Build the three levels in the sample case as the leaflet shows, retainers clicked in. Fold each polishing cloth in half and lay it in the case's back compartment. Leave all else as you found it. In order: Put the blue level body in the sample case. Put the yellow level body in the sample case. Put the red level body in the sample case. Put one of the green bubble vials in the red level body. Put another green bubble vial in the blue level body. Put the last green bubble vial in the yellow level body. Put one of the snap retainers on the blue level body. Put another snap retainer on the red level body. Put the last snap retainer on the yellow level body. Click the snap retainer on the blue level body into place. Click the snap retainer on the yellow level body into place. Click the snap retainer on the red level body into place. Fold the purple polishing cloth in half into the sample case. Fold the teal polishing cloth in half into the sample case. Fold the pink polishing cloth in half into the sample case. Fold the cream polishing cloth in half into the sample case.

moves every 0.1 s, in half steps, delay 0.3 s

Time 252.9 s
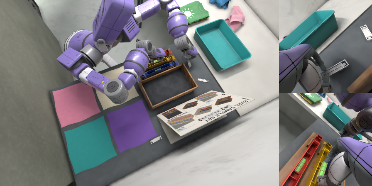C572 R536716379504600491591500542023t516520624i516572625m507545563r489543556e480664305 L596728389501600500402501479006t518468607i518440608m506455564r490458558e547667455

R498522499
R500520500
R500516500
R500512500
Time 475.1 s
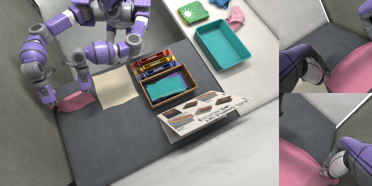C572 R391707305492600495538498408000t514538625i517552626m506545562r490543556e366680397 L428707323485599497472499596000t518453622i520439624m507455563r490457556e499672377

R512448503501494503500 L510450507498500506500e516488503
R517452505 L517452507498500504500e518484503
R520452504500498500500 L521454507
R523454508 L523454508
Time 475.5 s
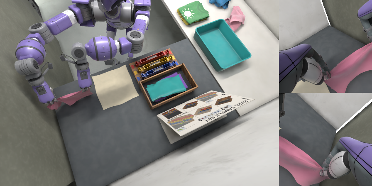C572 R392698305491599495543500410000t514538625i517552626m506545562r490543556e370676395 L429698324481598495472500596000t518453622i520439624m507455563r490457556e501667378

R525456508 L523456508
R525458508 L524458506
R522460505 L523462508
R519466506 L519468506
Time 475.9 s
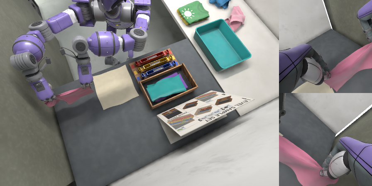C572 R396688306491599495544500410000t514538625i517552626m506545562r490543556e373671394 L434689325480598494472500596000t518453622i520439624m507455563r490457556e505663379

R514476504 L514474504
R509484504 L510480502
R506490502
L502498501
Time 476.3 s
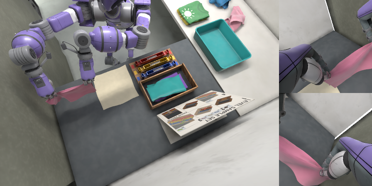C572 R401681307491599495544500410000t514538625i517552626m506545562r490543556e376667393 L438681327480598494472500596000t518453622i520439624m507455563r490457556e507660380

hold
hold
hold
hold
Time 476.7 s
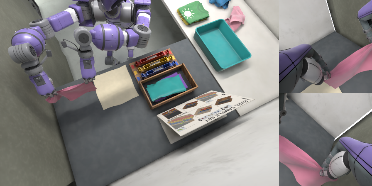C572 R402679308491599495544500410000t514538625i517552626m506545562r490543556e377666393 L439679327480598494472500596000t518453622i520439624m507455563r490457556e508660380

hold
hold
hold
hold
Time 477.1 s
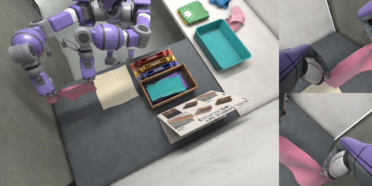C572 R402679308491599495544500410000t514538625i517552626m506545562r490543556e377666393 L439679327480598494472500596000t518453622i520439624m507455563r490457556e508660380

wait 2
B500500502
B500500511
B500500526
B500499543
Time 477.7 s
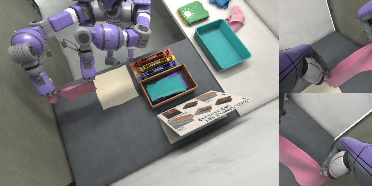C572 R402679308491599495544500410000t514538625i517552626m506545562r490543556e377666393 L439680327480598494472500596000t518453622i520439624m507455563r490457556e508660380

R503500499 B500499558
B500499567
B500499571
B501499568
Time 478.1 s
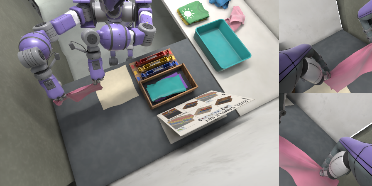C572 R420679302491599495554500416000t514538625i517552626m506545562r490543556e386666384 L456680325481598492462500592000t518453622i520439625m507455563r490457556e518660385

B501500560
B500500546
B500500530
B500500513
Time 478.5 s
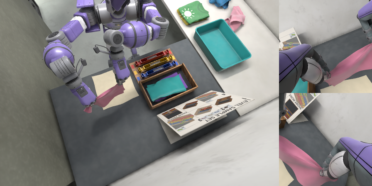C572 R455679296492599493569500428000t514538625i517552626m506545562r490543556e406666370 L485679326483598489445500583000t518453622i520439625m507455563r490457556e535660397

hold
hold
hold
hold
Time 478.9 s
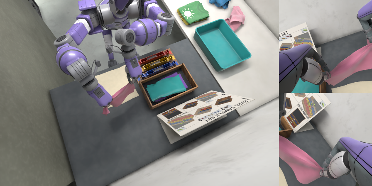C572 R465679296493599493573500431000t514538625i517552626m506545562r490543556e412666367 L494680327483598488440500580000t518453622i520439625m507455563r490457556e540660401

hold
hold
hold
hold
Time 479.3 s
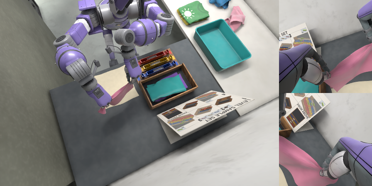C572 R465679296493599492573500431000t514538625i517552626m506545562r490543556e412666367 L494680327483598488440500580000t518453622i520439625m507455563r490457556e540660400

hold
hold
hold
hold
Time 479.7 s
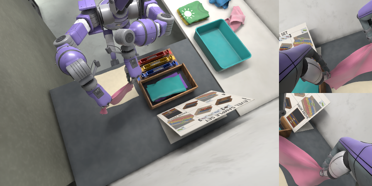C572 R465679296493599493573500431000t514538625i517552626m506545562r490543556e412666367 L494680327483598488440500580000t518453622i520439625m507455563r490457556e540660400

hold
hold
hold
hold
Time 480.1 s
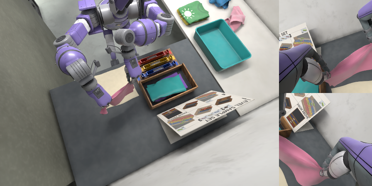C572 R465679296493599493573500431000t514538625i517552626m506545562r490543556e412666367 L494680327483598488440500580000t518453622i520439625m507455563r490457556e540660400

hold
R509500510500502500500 L509500508500502500500
R519500521 L521500518
R531500533500506500500 L536500527500504500500
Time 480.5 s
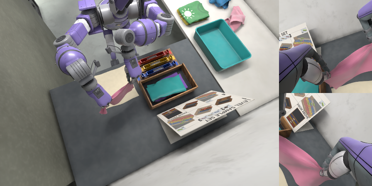C572 R465679296493599493573500431000t514538625i517552626m506545562r490543556e412666367 L494680327483598488440500580000t518453622i520439625m507455563r490457556e540660400

R538498543500508500500 L548500536500506500500
R546498550500508500500 L555498543500508500500
R550498556500508500500 L560498548500508500500
R555500560500508500500 L564498549502510501500e574510541
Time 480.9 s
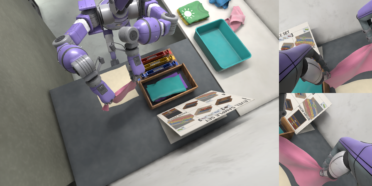C572 R471679302493599493570500429000t514538625i517552626m506545562r490543556e411666367 L500680332483598488443500582000t518453622i520439625m507455563r490457556e549661403

R555500560502508501500 L566500550502510501500e569508543
R554500558502510501500 L562498548500510500500e565510545
R554500558500510500500 L564500549500508500500e564514549
R555498560500508500500e523482503 L564500549502508501500
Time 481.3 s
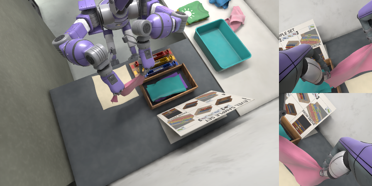C572 R480679312492599493567500425000t514538625i517552626m506545562r490543556e411666367 L511679341482598489447500585000t518453622i520439625m507455563r490457556e560663409

R555498560501508498500e527480503 L564500549503510499500
R553498560501508498500e532480503 L564498549501510498500
R553500560502510501500e538482503 L564500549500508500500
R553500560502510501500e541480505 L562500548502508501500
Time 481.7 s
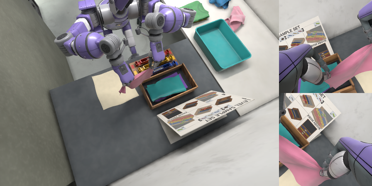C572 R493678326492599493561500421000t514538625i517552626m506545562r490543556e416662368 L526679352481598490454500589000t518453622i520439625m507455563r490457556e576666421

R554502562500510500500e541480507 L561500550502510501500
R553504564500510500500 L560502552500510500500
R552504566500510500500 L560504554500510500500
R550504565500510500500 L558506553500510500500
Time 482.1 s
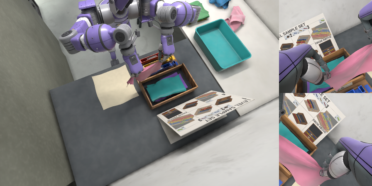C572 R504679339492599494555500416000t514538625i517552626m506545562r490543556e424658369 L539679362481598491460500591000t518453622i520439625m507455563r490457556e586670434

R550506567500510500500 L558506553502510501500
R551508568502510501500 L558508553503510499500
R549512563502508501500e553482518 L557512550500510500500
R548530545500506500500 L554530536500508500500
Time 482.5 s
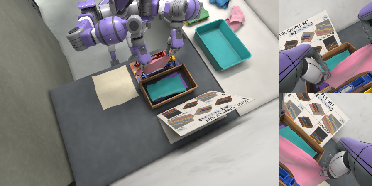C572 R513679350491599495549500413000t514538625i517552626m506545562r490543556e432655370 L549680372480598492465501594000t518453622i520439625m507455563r490457556e592675444

R543548521 L547546518
R536560492 L535560489503502499500
R527562468 L528562466e504516511
R523560451 L524562454
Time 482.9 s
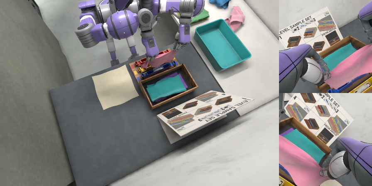C572 R524685362491599495545500411000t514538625i517552626m506545562r490543556e445654373 L562686381480598493471500596000t518453622i520439625m507455563r490457556e597682461

R522556449 L524556449
R525550447 L524550445497502501500
R526546444498502499500 L526546439
R525540441496504498500e520524498 L529542438496502498500
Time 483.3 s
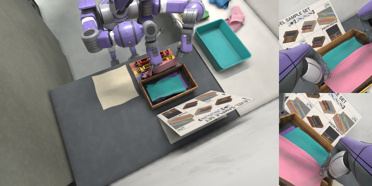C572 R529698354490599496545500411000t514538625i517552626m506545562r490543556e448661370 L567698373480598495472499596000t518453622i520439625m507455563r490457556e597685461

R526538439494504498500e524524499 L529538436494502498500
R527532442495504496500e523522501 L529532438494504498500
R526532446 L528530440
R521526452496504498500 L523526447496502498500
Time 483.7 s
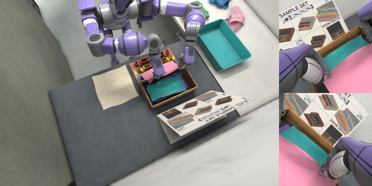C572 R535706342491599494543499410000t514538625i517552626m506545562r490543556e453667369 L573707360480598493474502596000t518453622i520439625m507455563r490457556e596689454

R517520461496504498500 L519520456496502500500
R513510475 L514512471496502498500
R509508484496500498500 L510508482496502498500
R504504491 L504504491
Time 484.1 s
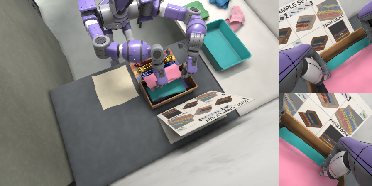C572 R539712332492599493541497409000t514538625i517552626m506545562r490543556e457670370 L578712350481598492476503597000t518453622i520439625m507455563r490457556e595690448

hold
hold
R500500500500502500500
hold
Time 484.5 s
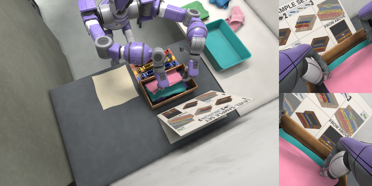C572 R541713329493599491540495409000t514538625i517552626m506545562r490543556e460672370 L579714347481598490477505597000t518453622i520439625m507455563r490457556e594692446

hold
R502502496 L502502496
R503504493 L504504491
R506508487498500499500 L506508485
R508508482 L508510482498500499500e497496492
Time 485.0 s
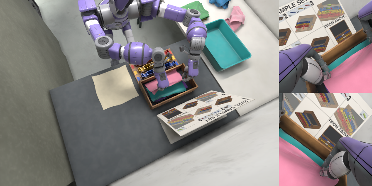C572 R541713329492599491540495408000t514538625i517552626m506545562r490543556e460672371 L579714347481598490477505597000t518453622i520439625m507455563r490457556e594692445

R509510478 L511512481
R511514479498500499500 L511512479
R511518479 L509516478498500499500
R509518480 L509518480
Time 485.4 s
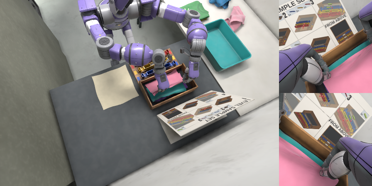C572 R542714326493599490539494408000t514538625i517552626m506545562r490543556e462674371 L581715343481598489477506597000t518453622i520439625m507455563r490457556e593691443

R507516483 L507516483
R506514487 L506516487
R506510492 L504512491
R503506493 L504508495
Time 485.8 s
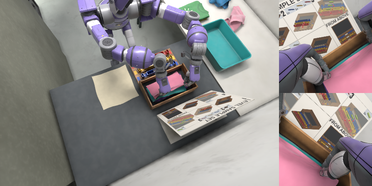C572 R544717322493599490539493408000t514538625i517552626m506545562r490543556e465676372 L583718339482598489477507597000t518453622i520439625m507455563r490457556e592692441

R502504496 L502502496
hold
hold
hold
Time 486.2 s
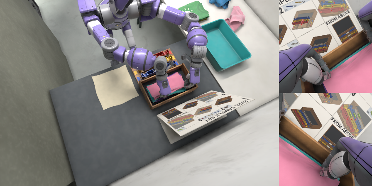C572 R545720320493599490539493408000t514538625i517552626m506545562r490543556e467678373 L584721337482598488477507597000t518453622i520439625m507455563r490457556e592693439

Rt503524490i504478490m500500501r500500501 Lt500483491i500520491m500500501r500500501
Rt502511495i502492496m500499505r500498504 Lt498497497i498510496m500501505r500502504
Rt501496498i499507499m500498510r500499506 Lt497513501i497499500m500501509r500501506
Rt500490499i498513499m500500508r500498508 Lt497519502i497494501m500499508r500502508
Rt500488500i497514499m500500506r500498507 Lt498520503i497491502m500500504r500502507
Rt500492501i499510500r500499504 Lt499511501i498494501m500500502
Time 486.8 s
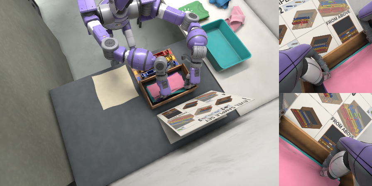C572 R545720320493599490539493408000t515538625i517553626m506545564r490543557e467678373 L584721337482598488477507597000t518454622i519440624m507455564r490457557e592693439

Ri499503501 Lm500500502
Ri500500501m500500501
Rt500501500 Lt501499500m499500502
hold
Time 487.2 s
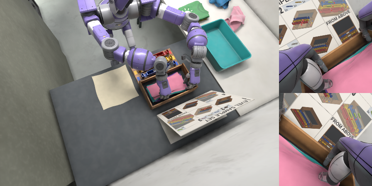C572 R545720320493599490539493408013t515527624i515566625m507544573r490540566e467678373 L584721337482598488477507597014t514473624i515433625m507456572r490460566e592693439

Lm500501501
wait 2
R500492500 L500492500
R499482502 L499484502
R497470503500498500500 L497472503
R491464505 L495464507
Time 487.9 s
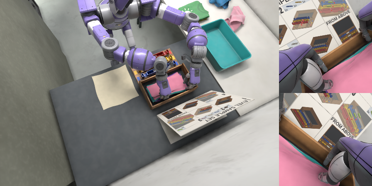C572 R545720320493599490539493408012t515528624i515566626m507544574r490541566e467678373 L584721337482598488477507597013t515472624i515433625m507456574r490460566e592693439

R483462508503496499500 L489460510503498499500
R475462513505494498500e462470486 L484458517505496498500
R467462516505494498500 L476460520506496496500
R466466518505494498500 L475462522507496494500
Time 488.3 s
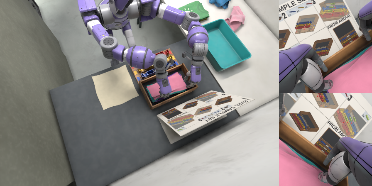C572 R543713321493599490541494409012t515528624i515566626m507544574r490541566e465675372 L583713339482598489476507597013t515472624i515433625m507456574r490460566e592691439

R469470517507492499500 L477468523506496496500
R472474514507494499500 L481474520506496496500
R477478512505496498500 L484478517503496497500
R483484510503496499500 L486484512503498497500
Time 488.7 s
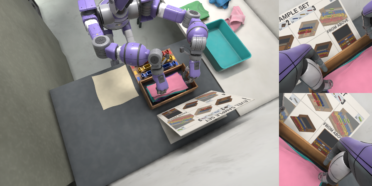C572 R537706325495600493545496411012t515528624i515566626m507544574r490541566e455670369 L578706343485599492474503596013t515472624i515433625m507456574r490460566e592687439

L493492506
R497498501
hold
hold
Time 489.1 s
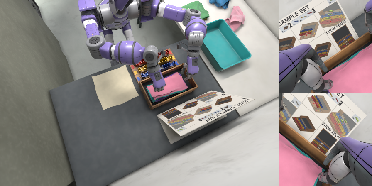C572 R533702327496600495548498412012t515528624i515566626m507544574r490541566e451668368 L575702346487599494472502596013t515472624i515433625m507456574r490460566e591685439

L503506499500498500500t500507500i500494500
L505514498t500511500i500490500
L509526495500496500500
L509532493498494499500e503506503
L512538492498494499500i500498500e504508511
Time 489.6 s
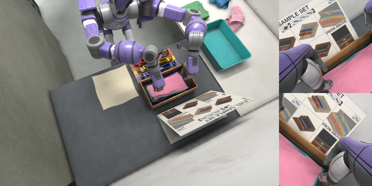C572 R533702327496600496548498412012t515528624i515566626m507544574r490541566e451668368 L576703346487599494471502596017t515475624i515431625m507456574r490460566e592686439

L514542493498494499500
L512544492500494500500
L509548493500496500500
L507544494
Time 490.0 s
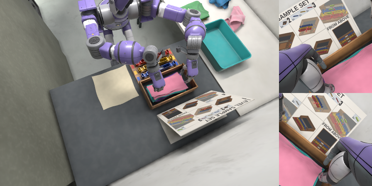C572 R533702327496600496548498412012t515528624i515566626m507544574r490541566e451669368 L577709344488599493468502595028t515483624i515423625m507456574r490460566e592687440

L505540498
L503534499
L503528499
L501518498
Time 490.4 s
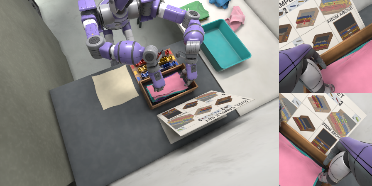C572 R533702327496600496548498412012t515528624i515566626m507544574r490541566e451668368 L580719343488599493465503594029t515483624i515423625m507456574r490460566e593691441

L500510500
L500504500
hold
hold
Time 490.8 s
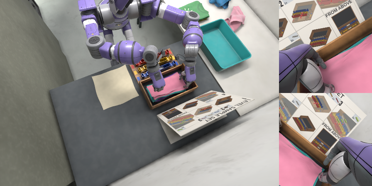C572 R533702327496600496548498412012t515528624i515566626m507544574r490541566e451668368 L580724343488599493465503594029t515483624i515423625m507456574r490460566e593693442

L500502500
L500504500
hold
hold
hold
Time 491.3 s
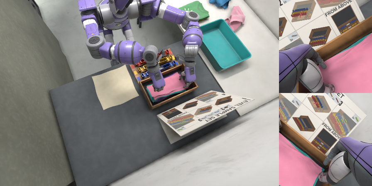C572 R533702327496600496548498412012t515528624i515566626m507544574r490541566e451668368 L580725343488599493466503594029t515483624i515423625m507456574r490460566e593693442

L500502500
L500504500
hold
hold
hold
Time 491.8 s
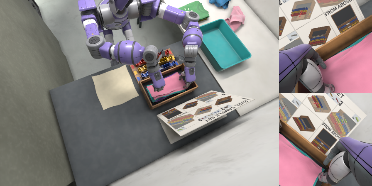C572 R533702327496600496548498412012t515528624i515566626m507544574r490541566e451668368 L580725343488599493466503594029t515483624i515423625m507456574r490460566e593694442

L500504500
Lt500501501
L500504500
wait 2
L501502498t500495500i500505500
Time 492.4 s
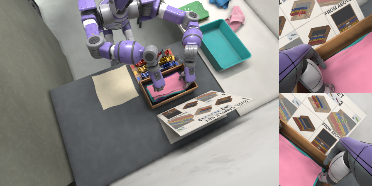C572 R533702327496600496548498412012t515528624i515566626m507544574r490541566e451668368 L580726343488599493465503594029t515483625i515423625m507456574r490460566e593694442

hold
L502502494t500494500i500505500
L503502493t500494499i500504499
L503500493t501483496i502515497m500500497r500499498
L502500494t502473492i503524493r500500497
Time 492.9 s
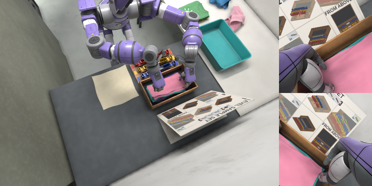C572 R533702327496600496548498412012t515528624i515566626m507544574r490541566e451668368 L580726342488599493465502594024t515481625i515427625m507456574r490460566e593694441

Lt502473492i503525492m500500497
Lt499510503i498489503m500500502r500500502
Lt498519505i497481505
Lt498522504i498479504
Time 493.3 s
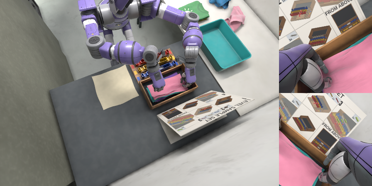C572 R533702327496600496548498412012t515528624i515566626m507544574r490541566e451668368 L581726341488599493466503594000t517460620i517446621m507456571r490460564e592694440

Lt499509501i499493501
Lt500504500i501500500
Li500503500
Lt500501500
